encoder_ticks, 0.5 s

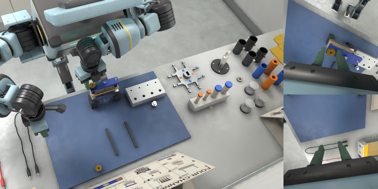R joints 148 58 -95 105 107 -102 -36, 485 -315 181, 0 0 -100, 100 -9 0, 42. L joints 158 1 -97 96 -57 81 97, 384 -78 179, 0 0 -100, -13 99 0, 34. Torso joints 301. Base. Camera 943 -278 1066, -41 34 -85, 50 86 11
3735,2710,972,3246,3262,888,1636,42,3841,2062,944,3142,1403,2972,3157,34,301,0,0,2048

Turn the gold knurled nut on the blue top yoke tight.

3736,2709,972,3245,3263,887,1635,42,3872,2058,913,3140,1435,2946,3690,34,300,0,0,2048
